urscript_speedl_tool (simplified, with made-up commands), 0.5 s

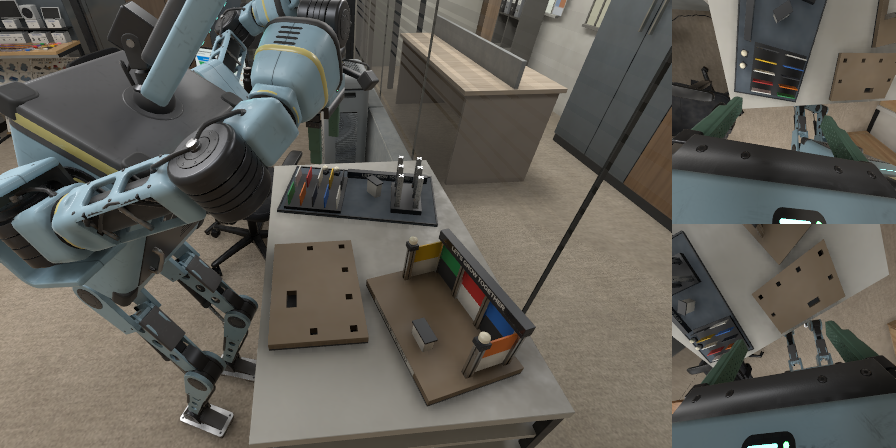R -19 311 632, 0 100 0, -26 0 -97, 110. L -52 307 1044, 2 99 -15, -13 -15 -98, 110. Base. Camera 699, 0 63 77, 100 -1 0

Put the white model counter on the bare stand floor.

right: speedl(in_tool([0.000, 0.000, 0.000, 0.00, 0.00, 0.00]), a=5)
right: rq_move(0)
left: speedl(in_tool([0.034, -0.053, 0.092, -0.22, 0.01, -0.11]), a=5)
left: rq_move(0)
set_base([0.000, 0.000, 0.000])
